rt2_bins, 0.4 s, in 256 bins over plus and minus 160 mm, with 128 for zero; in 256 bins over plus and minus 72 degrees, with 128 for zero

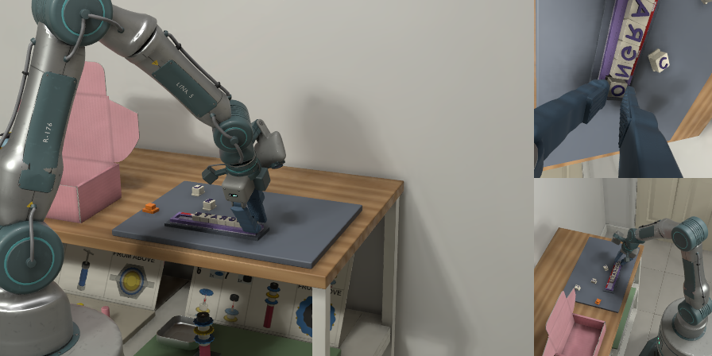R 417 -332 48, 40 -10 -91, 89 -20 41, 19. Base. Camera -1210 -671 739, 92 18 -34, 18 -98 -2

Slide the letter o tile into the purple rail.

0 129 131 128 128 128 128 207 128 128 128
